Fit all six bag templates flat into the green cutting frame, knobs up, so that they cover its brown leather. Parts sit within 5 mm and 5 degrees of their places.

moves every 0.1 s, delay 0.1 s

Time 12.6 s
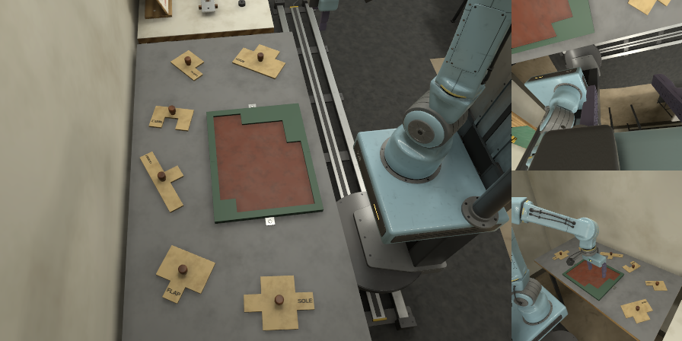C559 R534656451500600499487501599072e597580405

hold
B500495500
B500482500
B500469500
B500463500
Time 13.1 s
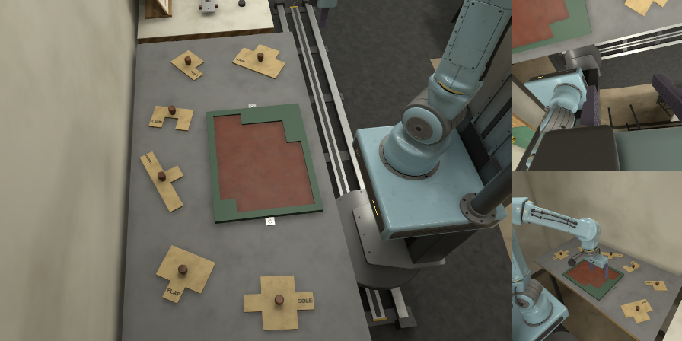C559 R534656455500600500487501599072e597580408

B500469500
B500483500
hold
hold
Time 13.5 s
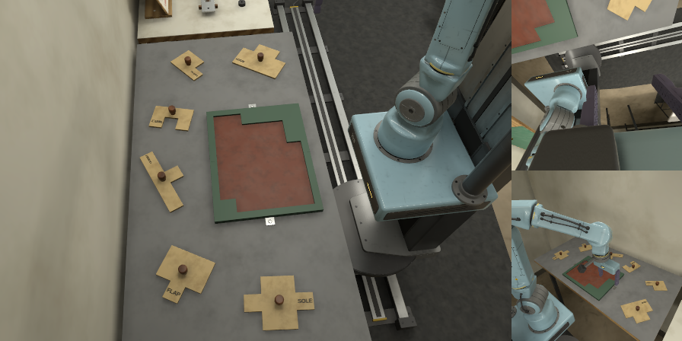C559 R532656467500600499487501599072e595580421

hold
hold
hold
R496506503500504500462
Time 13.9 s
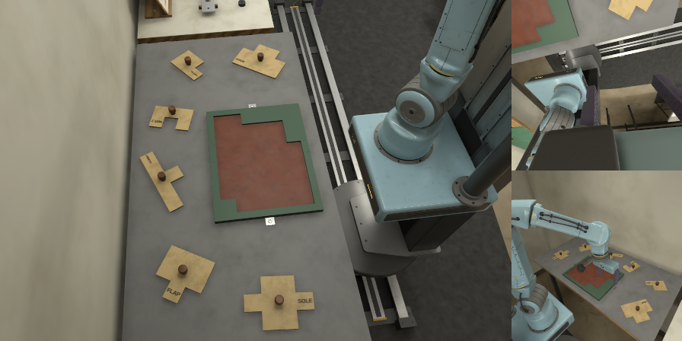C559 R532656466500600499487501599072e595580421

R491514507500510500500
R484524512500516500500
R479531516500521500500
R475537519500525500500
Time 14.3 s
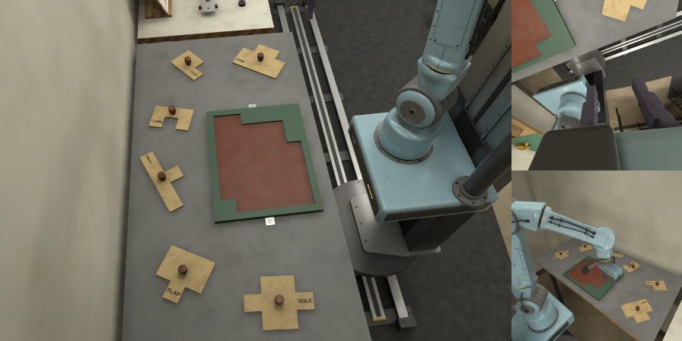C559 R526665471500600499510501599034e587581429

R473540521500528500500
R473541521501529501500
R472543522501530501500
R472543522500530500500
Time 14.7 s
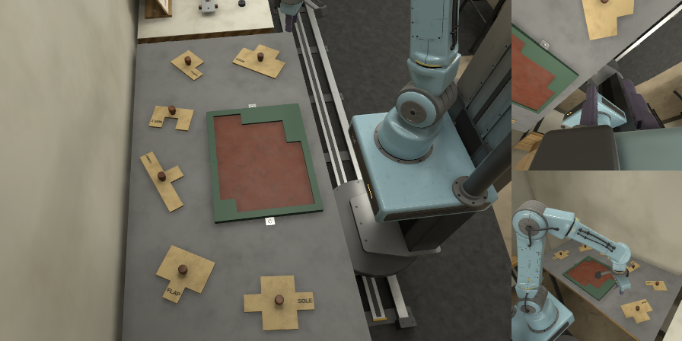C559 R514684480500600499552500586034e570587442

R472542521500529500500
R472542522501529501500
R473541522501529501500
R475538520501527500500
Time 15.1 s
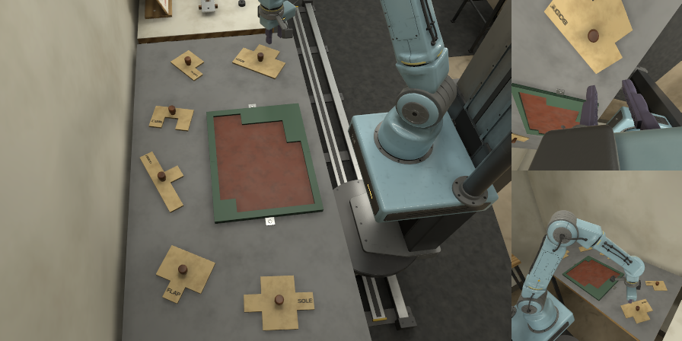C559 R502702489500600499583500555034e552599452

R478533516500523500500
R485523512500517501500
R491514508501510501500
R495507504501505500500
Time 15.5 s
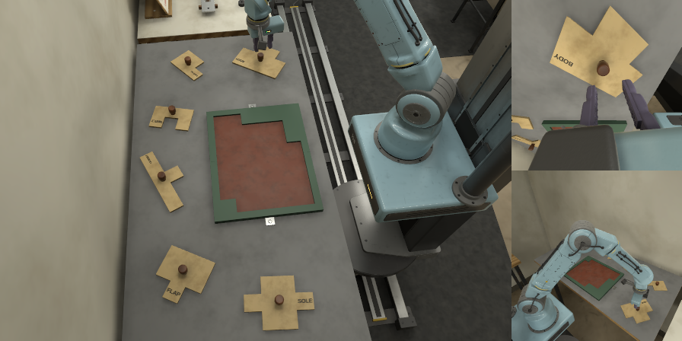C559 R495712495500600500595500532034e543606456

hold
hold
hold
R500507501499500500500
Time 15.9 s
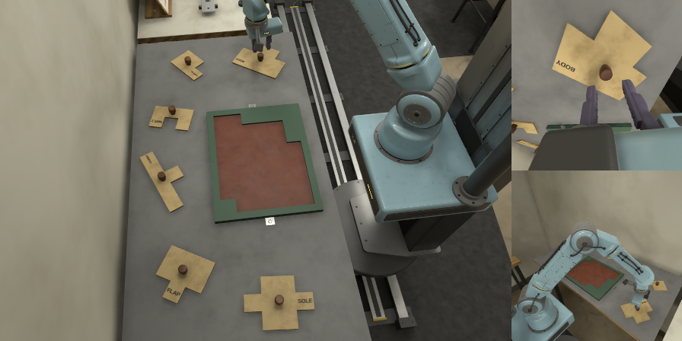C559 R494714495500600500595500530034e541608456

R499514503
R499520503
R501522501
R503517500
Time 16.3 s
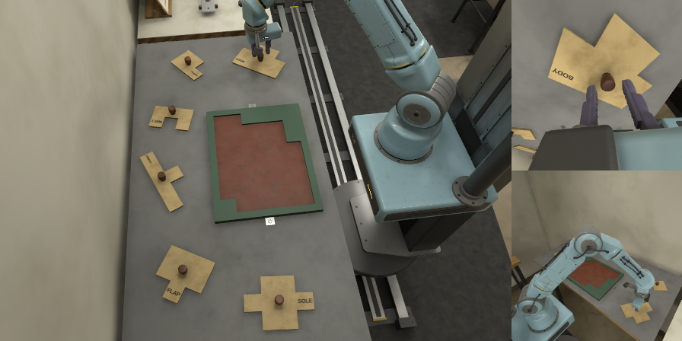C559 R494720496500600499595500530034e539611459

R504510501
R503504501
hold
hold
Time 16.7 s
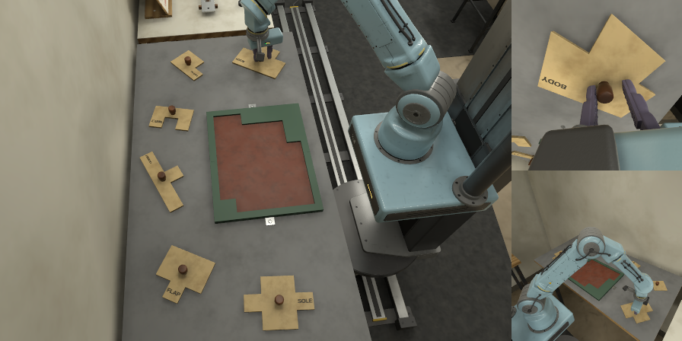C559 R495724496500600499595500530034e537614461

R500500500500500500476
hold
hold
hold
hold
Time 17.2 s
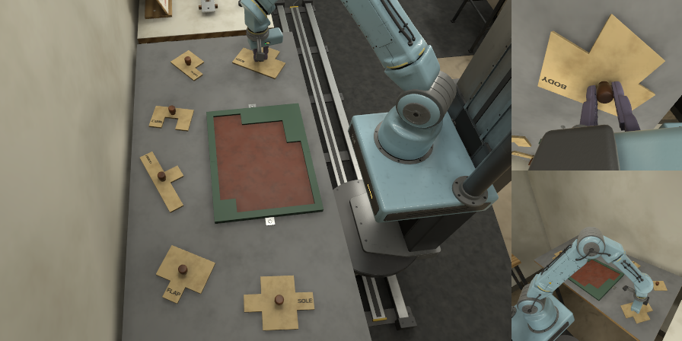C559 R495724496500600499596500530020e537614461

hold
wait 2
R500493500
R500486499
R501477495500496500500
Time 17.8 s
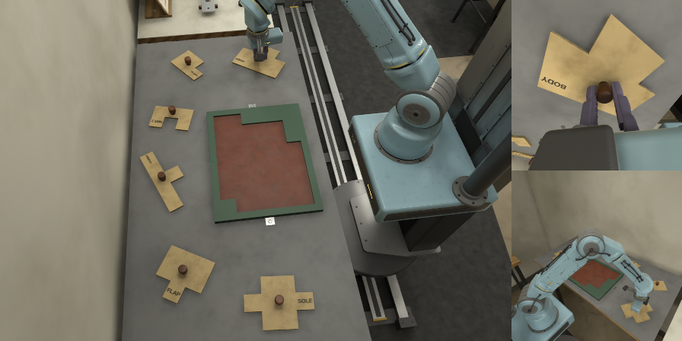C559 R495722496500600499595500530020e538612460

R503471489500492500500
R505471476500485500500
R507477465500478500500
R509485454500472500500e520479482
